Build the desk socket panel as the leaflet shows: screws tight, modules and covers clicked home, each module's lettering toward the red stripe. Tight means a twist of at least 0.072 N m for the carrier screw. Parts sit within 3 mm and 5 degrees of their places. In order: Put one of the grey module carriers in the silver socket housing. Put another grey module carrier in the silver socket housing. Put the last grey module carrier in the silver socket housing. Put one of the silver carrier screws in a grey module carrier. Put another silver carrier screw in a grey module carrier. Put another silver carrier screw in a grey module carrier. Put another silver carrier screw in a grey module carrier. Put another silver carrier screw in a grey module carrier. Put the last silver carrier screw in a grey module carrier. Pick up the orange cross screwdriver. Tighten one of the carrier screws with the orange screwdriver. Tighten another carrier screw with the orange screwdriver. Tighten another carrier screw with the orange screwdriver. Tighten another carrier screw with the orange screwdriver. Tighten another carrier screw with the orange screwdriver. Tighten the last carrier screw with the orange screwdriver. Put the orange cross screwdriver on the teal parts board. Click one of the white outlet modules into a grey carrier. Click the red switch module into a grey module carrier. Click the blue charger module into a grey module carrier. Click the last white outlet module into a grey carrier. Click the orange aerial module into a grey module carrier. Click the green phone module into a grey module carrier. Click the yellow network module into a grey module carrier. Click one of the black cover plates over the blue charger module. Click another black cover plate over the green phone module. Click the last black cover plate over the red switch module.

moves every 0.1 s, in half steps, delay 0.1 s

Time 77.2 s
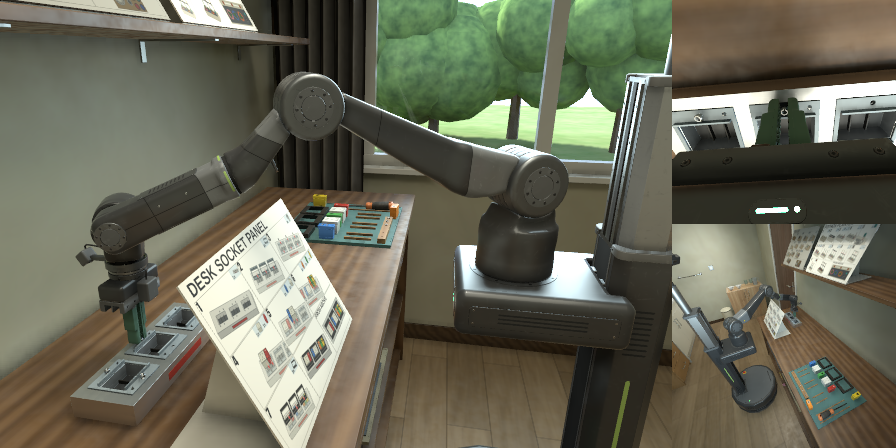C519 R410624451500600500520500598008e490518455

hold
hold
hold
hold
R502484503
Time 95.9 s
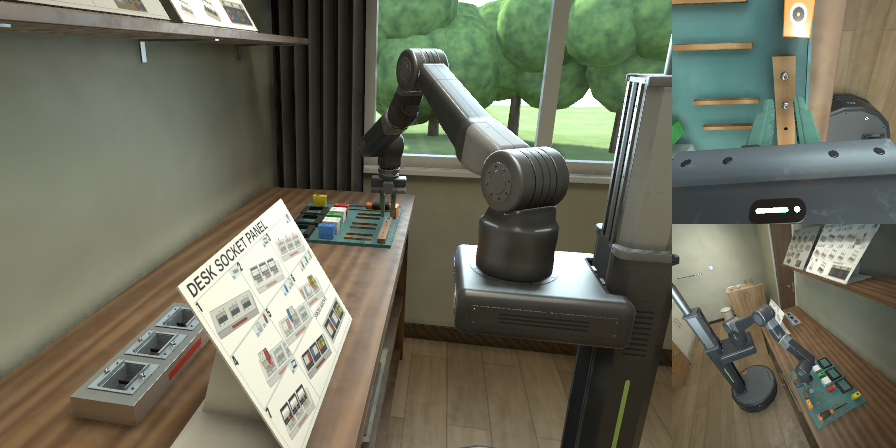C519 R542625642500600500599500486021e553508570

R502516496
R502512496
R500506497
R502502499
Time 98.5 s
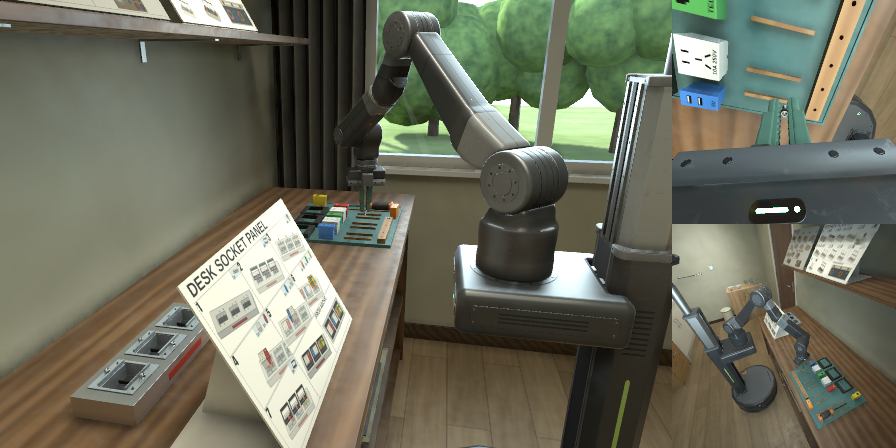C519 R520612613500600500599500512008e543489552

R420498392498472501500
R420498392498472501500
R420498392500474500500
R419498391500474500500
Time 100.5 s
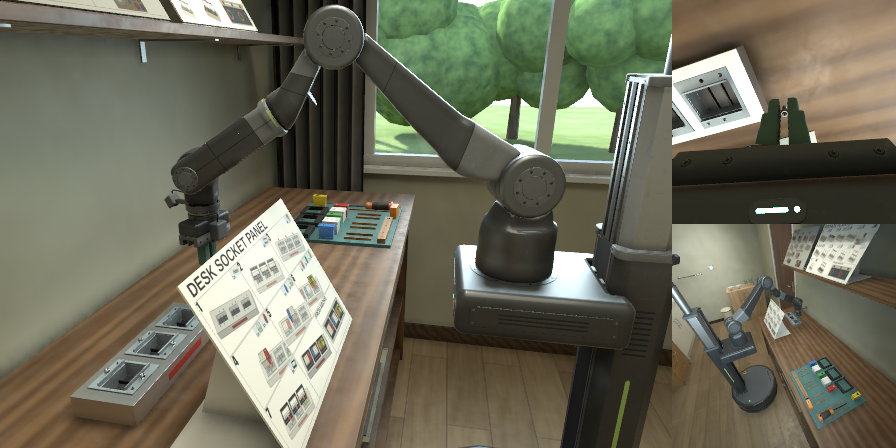C519 R430612495500600501538499593008e501492481

R427506405498472501500
R447514427498480501500
R466522453498490501500
R484524479
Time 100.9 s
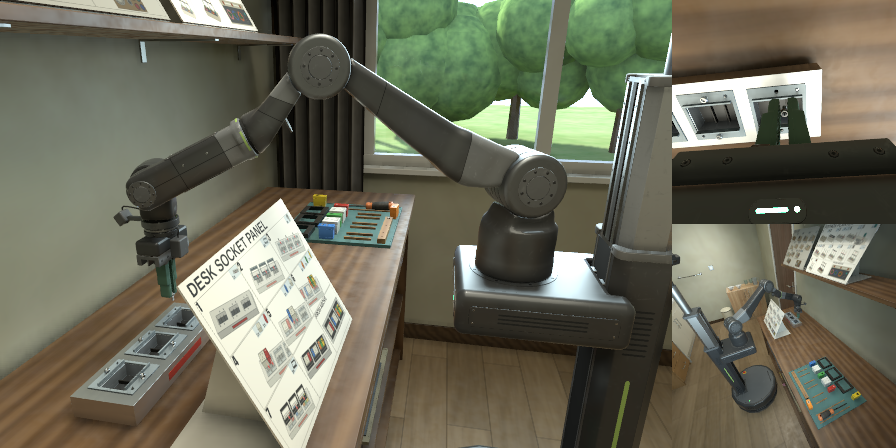C519 R416614476500600500521500598008e494504470

R496520495
hold
hold
hold
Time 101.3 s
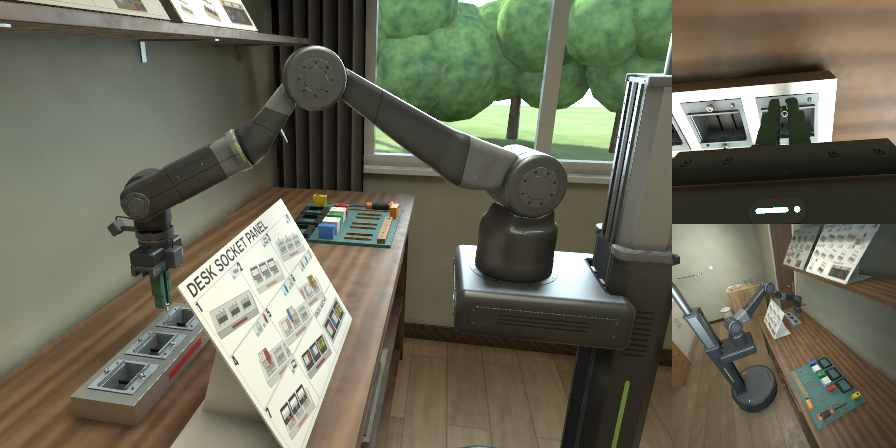C519 R414618474500600500520500598008e492508468

hold
hold
R504500505
hold
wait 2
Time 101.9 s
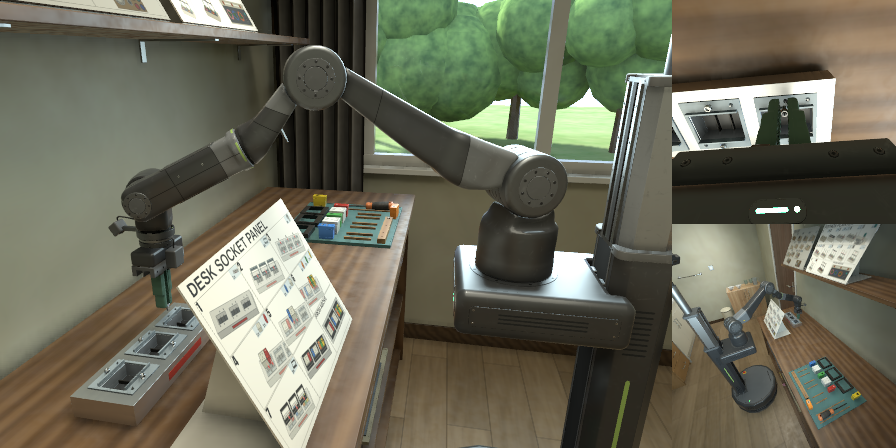C519 R415618475500600500520500598008e492508468

R501508502
R501518502
R500516503
R501506502
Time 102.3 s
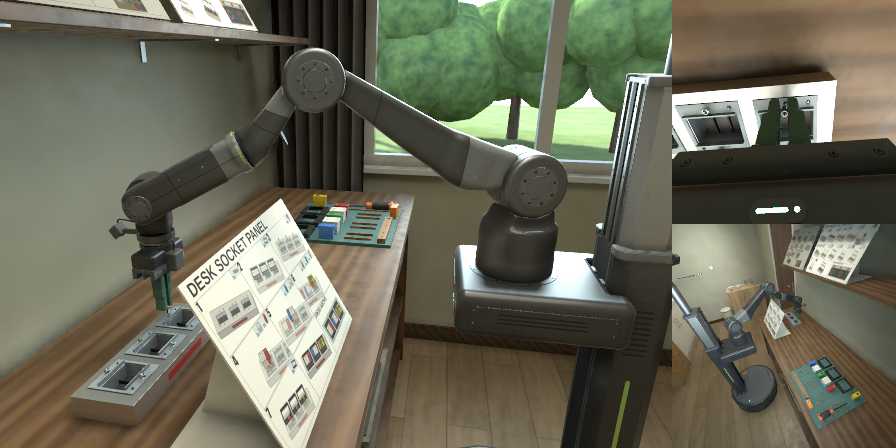C519 R415621475500600500520500598008e491510468

R504502502
hold
R501500502
R500502500
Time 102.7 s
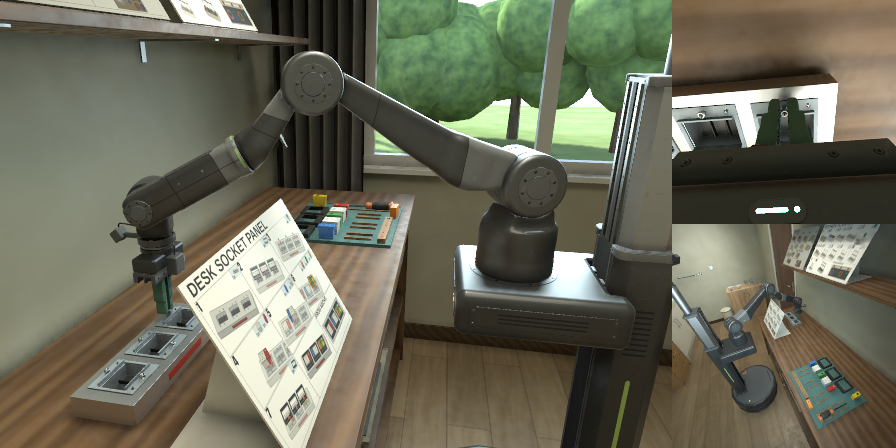C519 R415622475500600500520500598008e491510468

hold
R503502500
R503504500
R501506502
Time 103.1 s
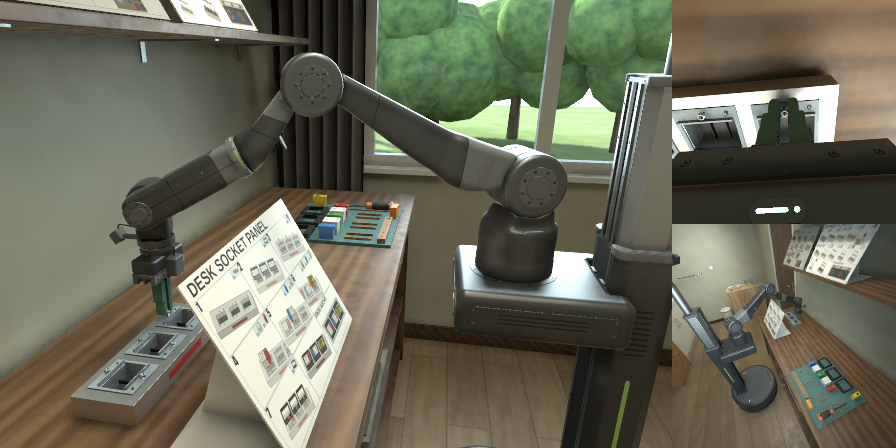C519 R414622475500600500520500598008e491511468

R501504502
R501500502500498500504
hold
hold
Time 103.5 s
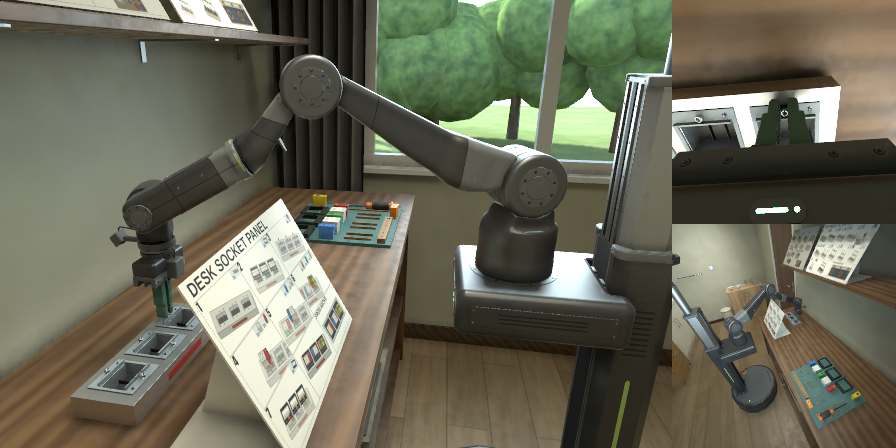C519 R414624475500600500520500598008e490512468

hold
hold
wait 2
R501498502501502502512
hold
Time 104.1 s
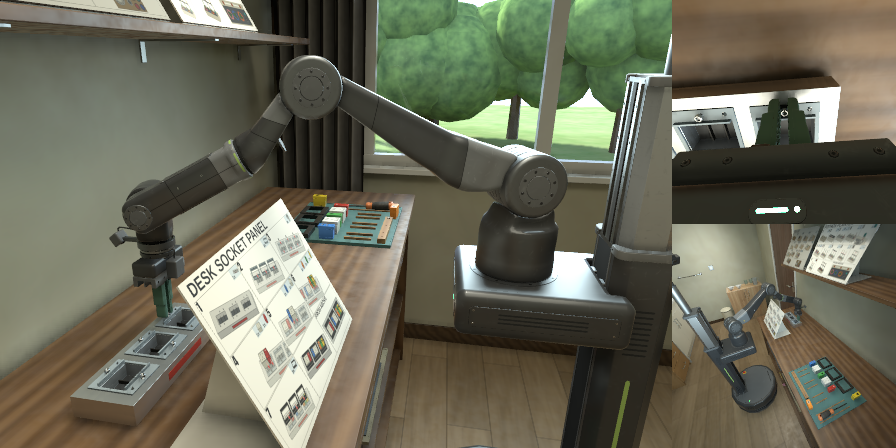C519 R414624475500600500520500598008e490512468

R503498500500500500500
R503498500
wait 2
R503484500
R508470507
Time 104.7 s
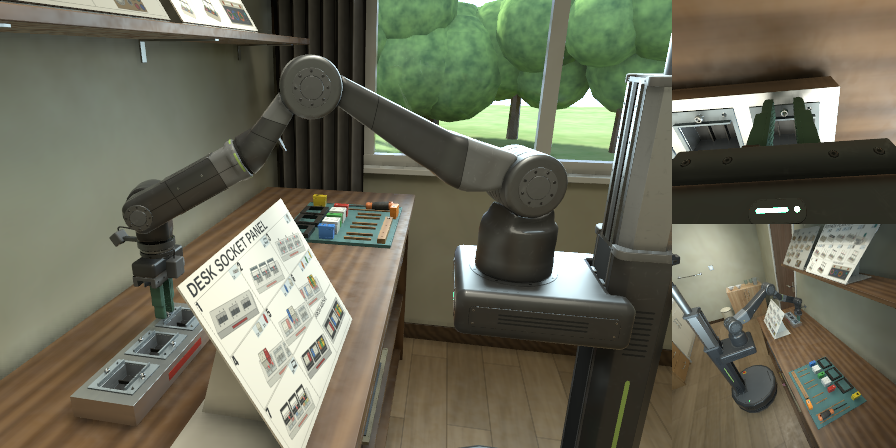C519 R414624475500600500520500598020e491512468

R530462540500510500500
R557464575500520500500
R573476595500524500500
R580492605500526500500
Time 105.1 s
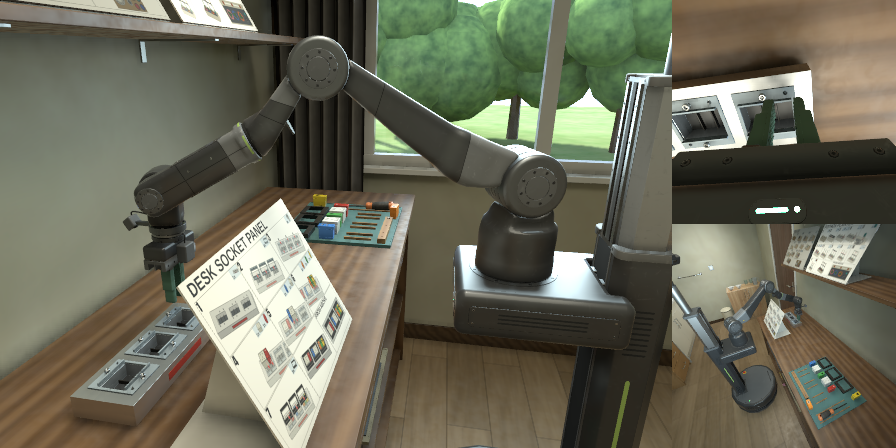C519 R420617484500600500527500596020e495502473

R581500607500528500500
R581498607500528500500
R581498607500526500500
R581498607500526500500
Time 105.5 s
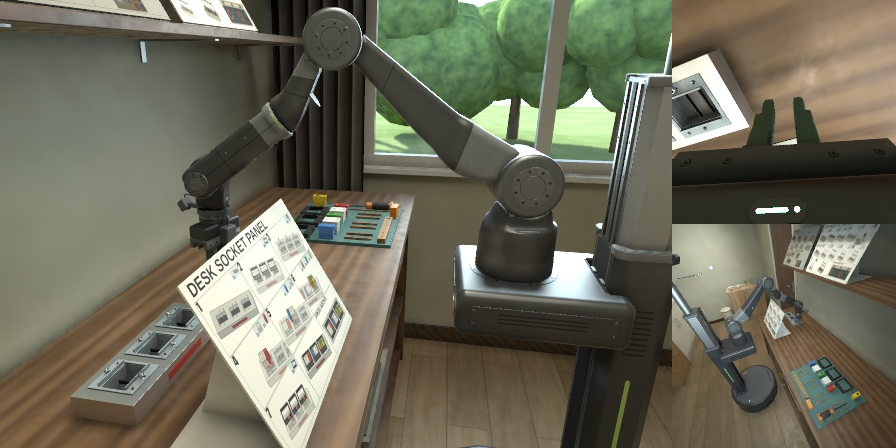C519 R438616507499600500547501588020e501492486

R581500607502528499500
R581498607502528499500
R581498607500526500500
R580498605500526500500
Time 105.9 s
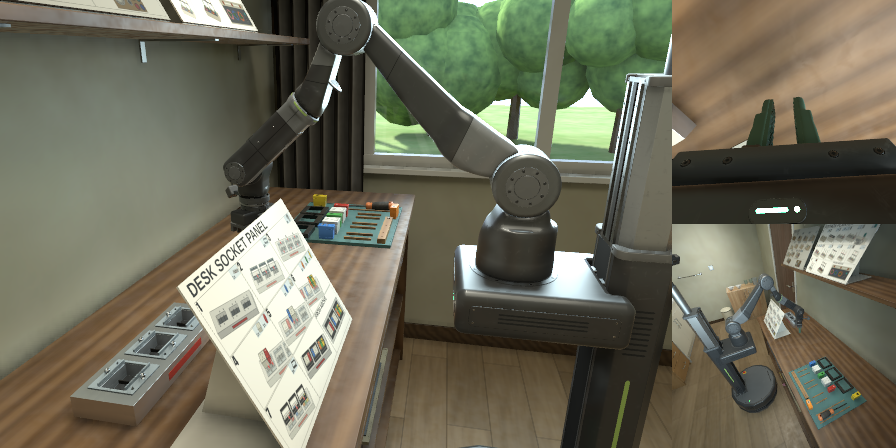C519 R456616530499600500564500577020e508486501

R580500605502528499500
R580500605502528499500
R580498605502526499500
R582498604500526500500
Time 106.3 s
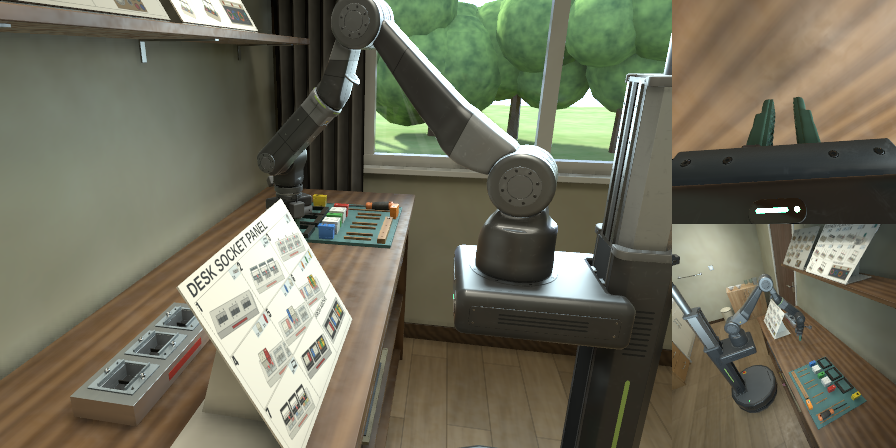C519 R473616554499600500579501562020e516484516

R580498605500528500500
R580498605502528499500
R582498604502526499500
R582498604502526499500
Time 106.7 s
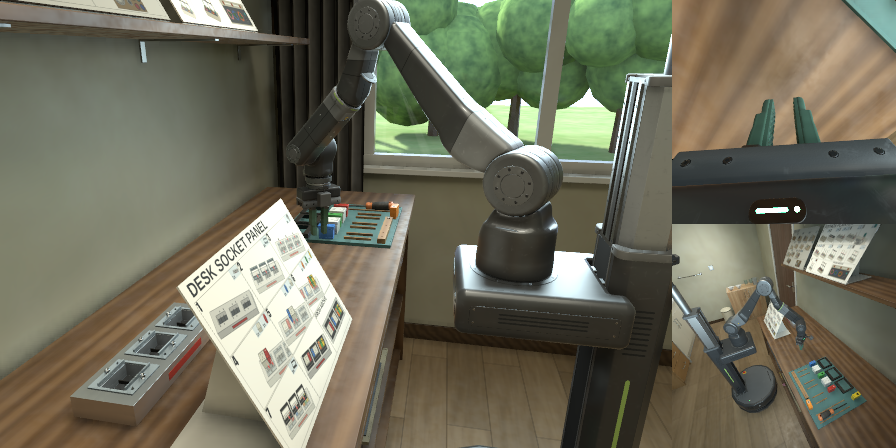C519 R491616578499600500590501544020e524485531

R580500605500528500500
R580500605500528500500
R580498605502526499500
R580498602502526499500
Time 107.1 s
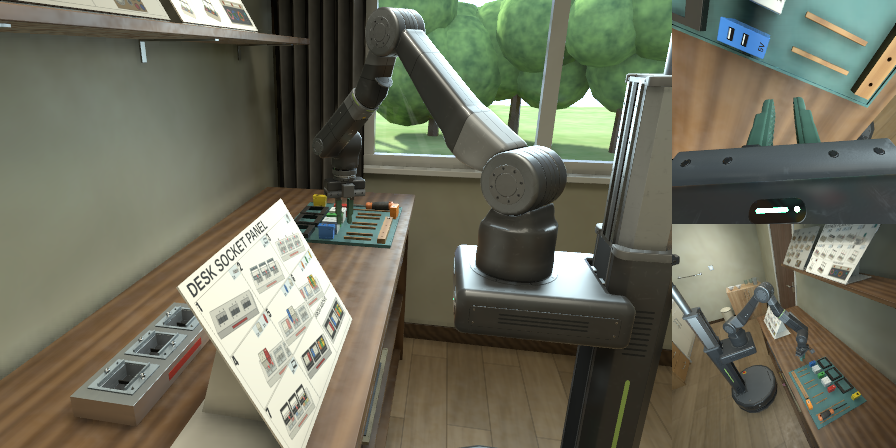C519 R508616601499600499597501524020e535488545

R580498602502528499500
R580498605502528499500
R580498605500528500500
R580502602500526500500
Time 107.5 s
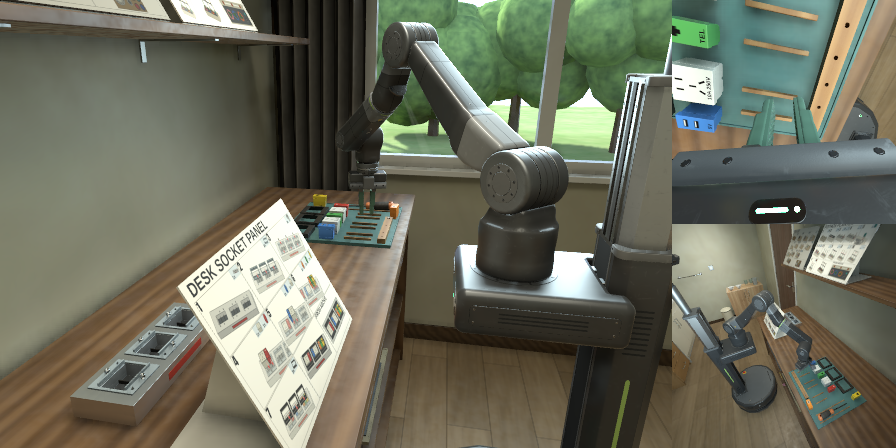C519 R528616628500600499600500501020e547498562

R576514596503524500500
R564528584503522500500
R540536550500514500500
R514536515
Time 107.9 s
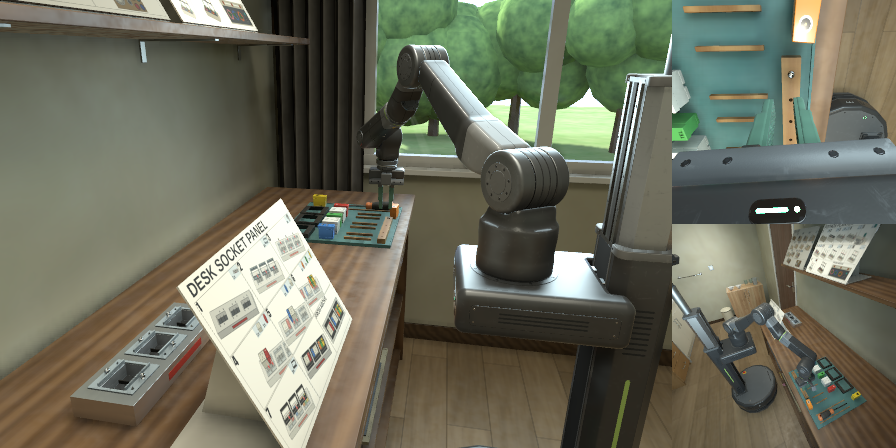C519 R543621648499600499599500483020e555511572

R499520498
hold
hold
R502498499
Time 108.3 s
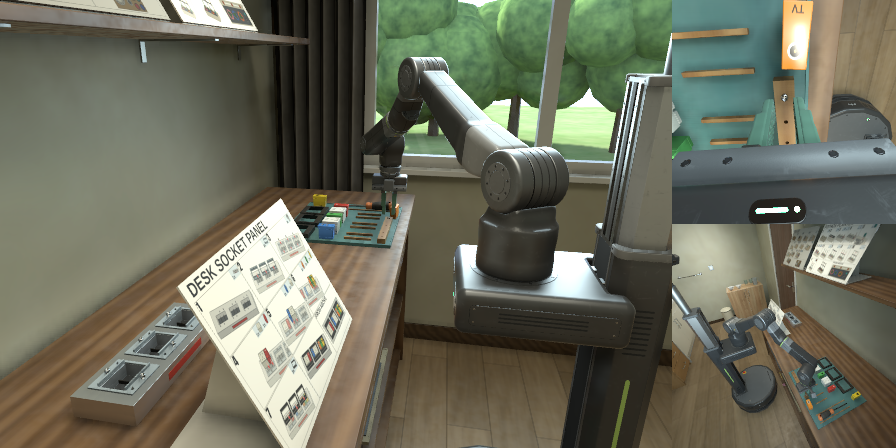C519 R544625648500600499599500483020e554513573

hold
R500502497
R501510494
R501516494
R502516496
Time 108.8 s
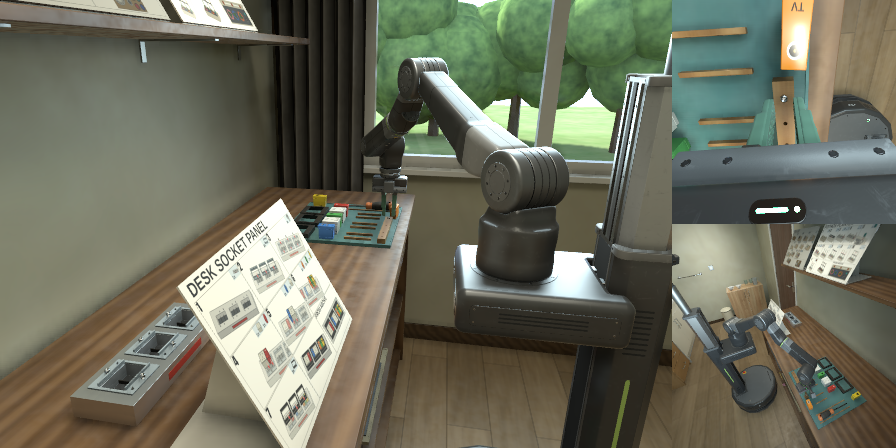C519 R544627648500600499599500483020e554513573

R502512496
hold
hold
hold
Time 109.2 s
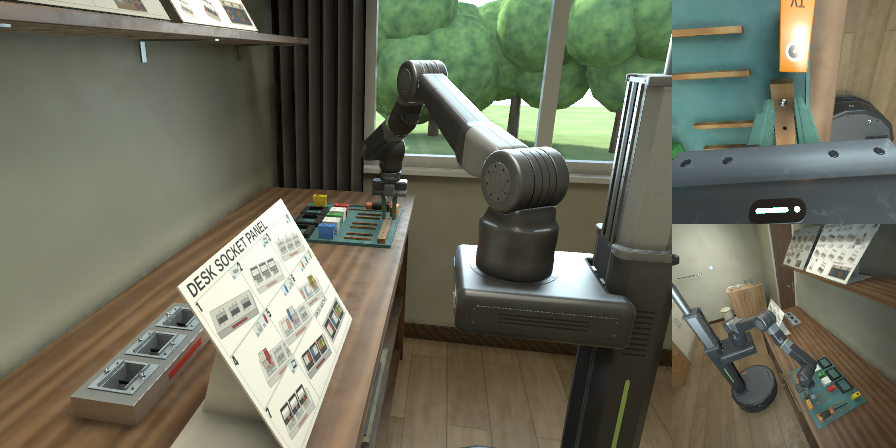C519 R544629648500600500599500483020e554515574

hold
R500498497
R499498496
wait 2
R500498497
hold
R500498497502500499494
hold
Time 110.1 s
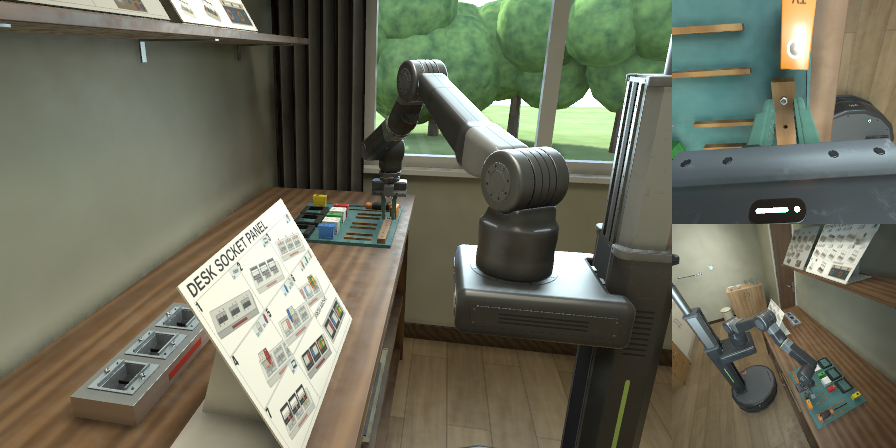C519 R544629647500600500599500483020e554514574

hold
hold
R503498498500500500495
hold
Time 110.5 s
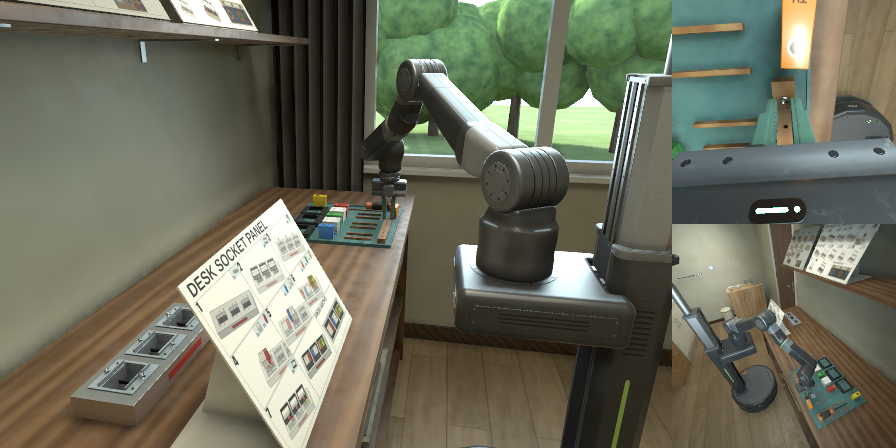C519 R544629647500600500599500483014e554514574

R502498499500500500497
hold
R500496497
R500484497
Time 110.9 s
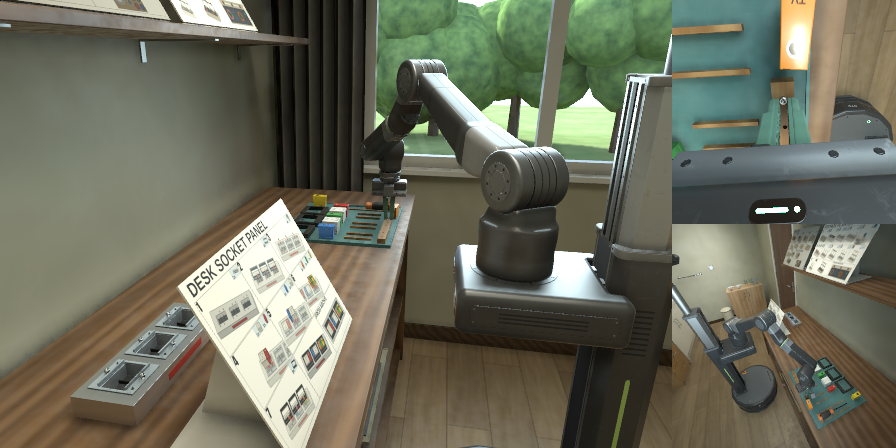C519 R544629647500600500599500483008e554514574

R500466497
R500444497
R496430491501498502500
R472438456501490502500
